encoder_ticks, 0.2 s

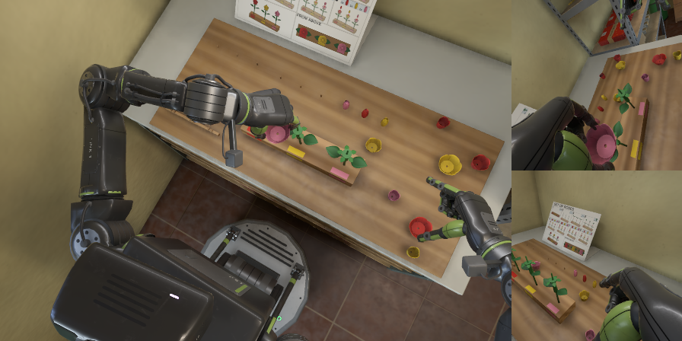R joints 83 88 -65 107 122 -62 9, 419 -318 277, -9 53 -85, 95 30 8, 72, tips 15 -12 123, 16 105 124, 6 44 74, -10 40 66, -22 39 60. L joints 96 33 -67 113 84 -82 36, 421 26 295, -1 0 -100, -70 71 1, 32, tips 15 -14 124, 15 -78 125, 7 -44 69, -10 -41 62, -21 -40 56. Torso joints 380. Base. Camera 231 -142 1017, 12 22 -97, 49 -86 -14
2987,3050,1303,3262,3432,1339,2148,72,15,-12,123,16,105,124,6,44,74,-10,40,66,-22,39,60,3143,2427,1290,3337,3006,1110,2457,32,15,-14,124,15,-78,125,7,-44,69,-10,-41,62,-21,-40,56,380,0,0,2048

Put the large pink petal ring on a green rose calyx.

2987,3051,1304,3263,3433,1339,2148,72,15,-12,123,16,106,124,6,44,74,-10,40,66,-21,39,59,3179,2332,1264,3234,2994,1116,2457,18,15,-17,124,15,-75,125,7,-44,70,-10,-41,62,-21,-39,56,380,0,0,2048
